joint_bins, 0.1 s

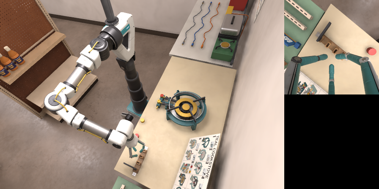R joints 76 88 -101 98 -103 58 90, 411 -524 148, 14 -9 -99, -26 96 -13, 26, tips 0 -20 200, 17 9 199, -17 10 199. Torso joints 524. Base. Camera 724 -667 1222, -41 41 -82, 83 54 -14

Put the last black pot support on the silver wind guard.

124 124 128 109 143 131 115 38 128 128 128 128 128 128 128 128 128 128 128 128 128
